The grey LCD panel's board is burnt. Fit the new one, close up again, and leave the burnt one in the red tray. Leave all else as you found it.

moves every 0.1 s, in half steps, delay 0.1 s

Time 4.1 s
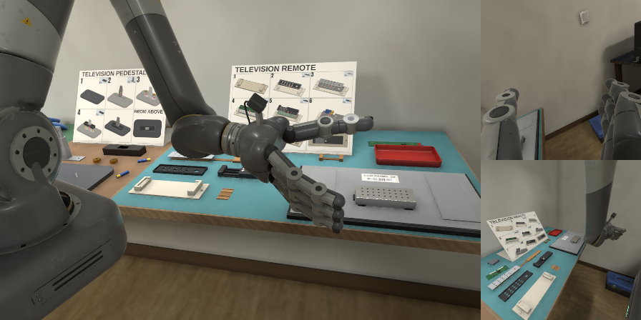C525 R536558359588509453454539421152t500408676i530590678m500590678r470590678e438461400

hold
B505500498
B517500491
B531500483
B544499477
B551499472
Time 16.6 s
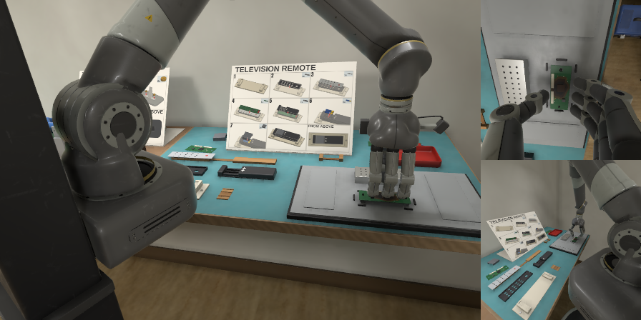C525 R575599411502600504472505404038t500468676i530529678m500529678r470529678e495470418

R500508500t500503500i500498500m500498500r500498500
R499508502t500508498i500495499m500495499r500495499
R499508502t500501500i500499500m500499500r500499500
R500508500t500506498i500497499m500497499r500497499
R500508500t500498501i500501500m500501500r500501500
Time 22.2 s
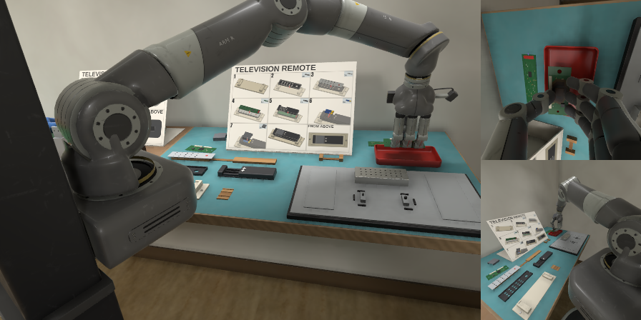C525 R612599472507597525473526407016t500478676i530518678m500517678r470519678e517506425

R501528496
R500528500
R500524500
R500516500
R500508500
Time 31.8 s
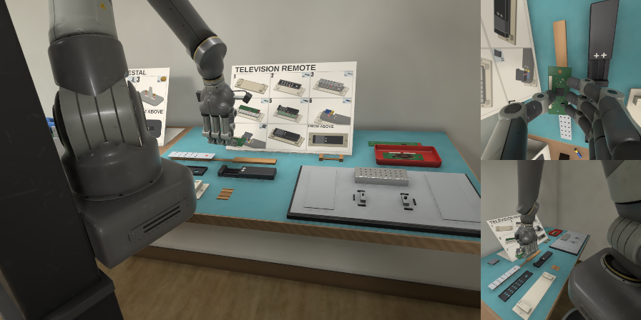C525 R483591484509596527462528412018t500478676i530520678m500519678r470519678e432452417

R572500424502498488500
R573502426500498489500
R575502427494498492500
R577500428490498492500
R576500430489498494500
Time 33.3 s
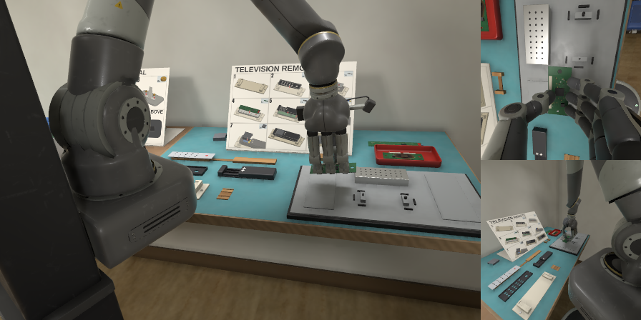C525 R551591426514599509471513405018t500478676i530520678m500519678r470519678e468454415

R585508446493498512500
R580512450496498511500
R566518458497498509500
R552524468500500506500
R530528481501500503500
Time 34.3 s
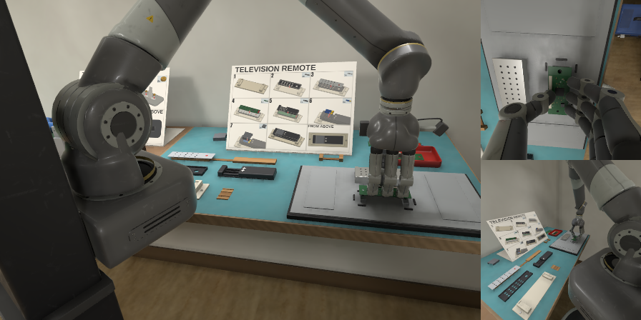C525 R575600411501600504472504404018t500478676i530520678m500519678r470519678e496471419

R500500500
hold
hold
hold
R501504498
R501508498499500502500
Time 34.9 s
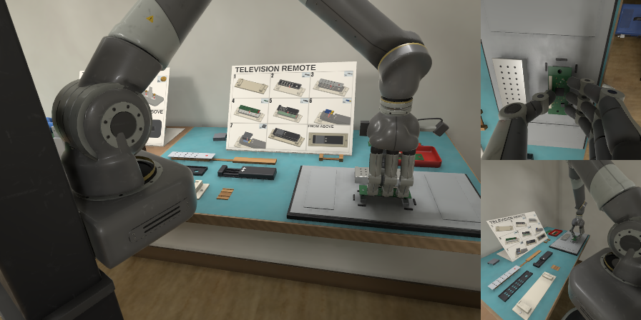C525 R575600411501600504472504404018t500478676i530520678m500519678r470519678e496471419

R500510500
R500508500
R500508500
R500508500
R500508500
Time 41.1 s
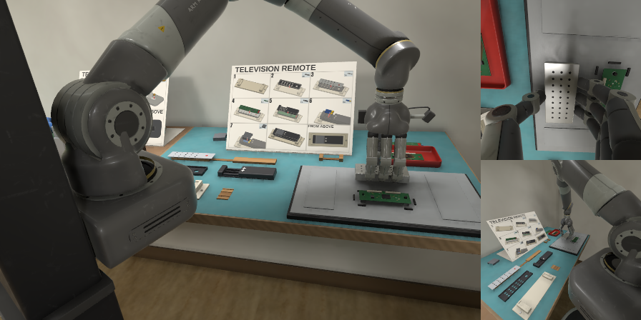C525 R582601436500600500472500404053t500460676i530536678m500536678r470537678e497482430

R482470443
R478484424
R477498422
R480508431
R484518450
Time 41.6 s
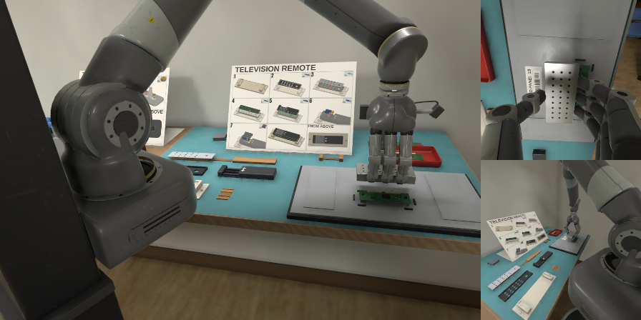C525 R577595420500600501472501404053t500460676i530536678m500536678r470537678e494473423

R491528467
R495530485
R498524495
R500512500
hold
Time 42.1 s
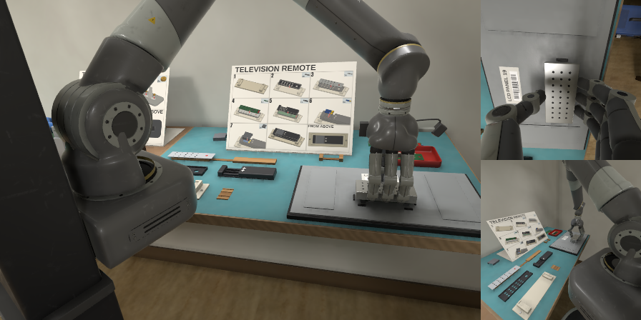C525 R575601411500600500472500404053t500460676i530536678m500536678r470537678e496474422

hold
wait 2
R500502500
R500506500
R500508500
R500508500
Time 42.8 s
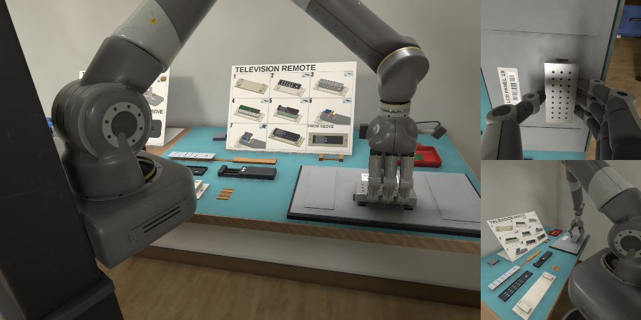C525 R575603412500600500472500404053t500460676i530536678m500536678r470537678e497474422

R500508500
R500508500
R500508500
R500506500
R500506500
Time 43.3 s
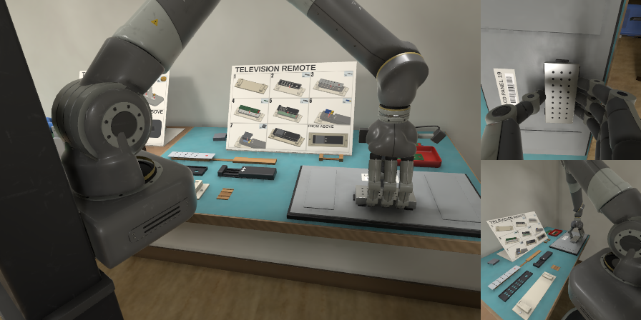C525 R575605412500600500472500404053t500460676i530536678m500536678r470537678e497476422

hold
R500504500
R500502500
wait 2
Rt500508498i500495499m500496499r500496499
Rt500501500i500499500m500499500r500499500
Rt500499500i500501500m500501500r500502500
Rt500498500i500503500m500503500r500503500
Rt500497500i500504500m500504500r500504500
Rt500492500i500509500m500508500r500508500
Rt500484500i500516500m500515500r500515500
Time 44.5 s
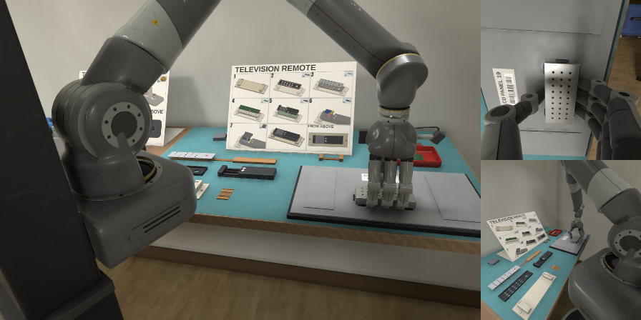C525 R575605412500600500472500404060t500457676i530540678m500540678r470540678e498476423

Rt500485500i500516500m500515500r500515500
Rm500511500
hold
hold
hold
hold
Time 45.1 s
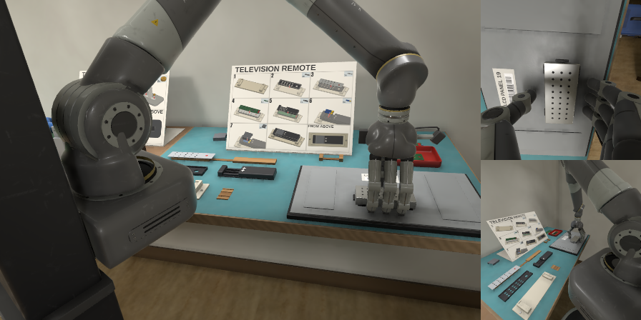C525 R575605412500600500472500404092t500441676i530557678m500557678r470556678e498476423

hold
R500490500
R500474500
R496460499501500496500
R489456496503500486500
R483454494507500475500
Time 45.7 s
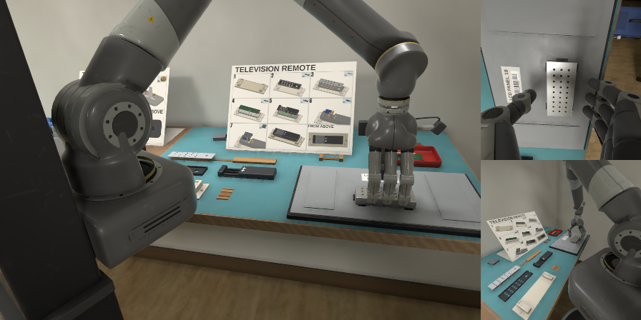C525 R574598411505600501472503404092t500441676i530557678m500557678r470556678e492470421

R479454494509500469500
R477456494509500469500
R477458494509500469500
R477458494510500467500
R477458494510502467500
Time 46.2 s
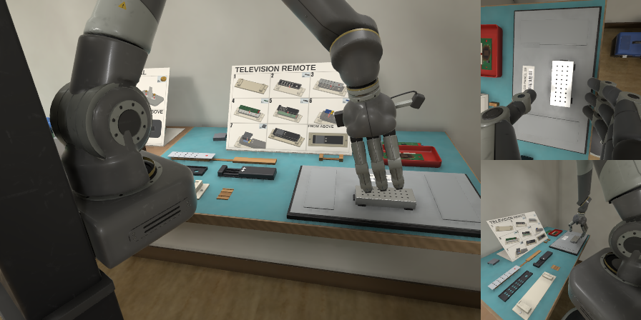C525 R569585410535593511476520405092t500441676i530557678m500557678r470556678e474452406

R481466493508502473500
R488476493507500481500
R492484497505500487500
R492486497502500488500
R494492498
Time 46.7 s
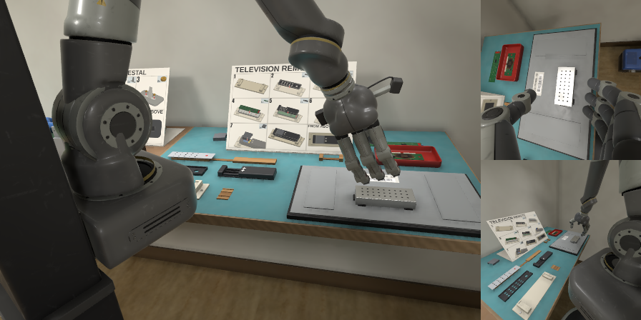C525 R566579409550585516480529407092t500441676i530557678m500557678r470556678e468445390

hold
hold
hold
hold
hold
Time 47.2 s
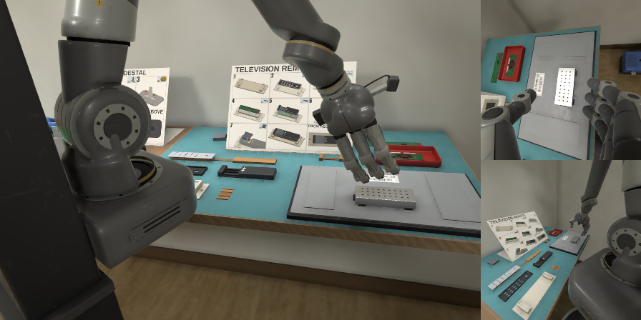C525 R565578408552584516480530407092t500441676i530557678m500557678r470556678e467444385

hold
hold
hold
hold
hold
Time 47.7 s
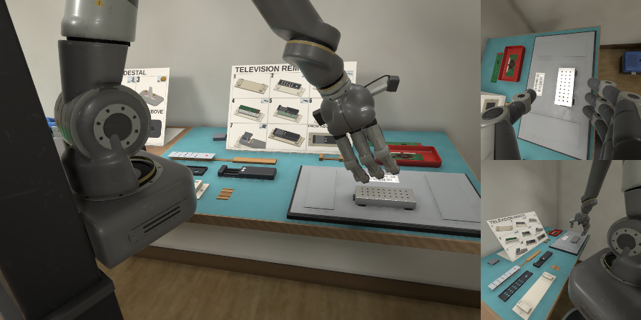C525 R565578408552584516480530407092t500441676i530557678m500557678r470556678e467444386

hold
hold
hold
hold
hold
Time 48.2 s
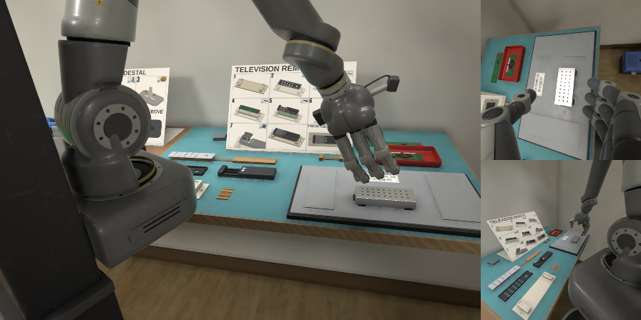C525 R565578408552584516480530407092t500441676i530557678m500557678r470556678e467444386

done
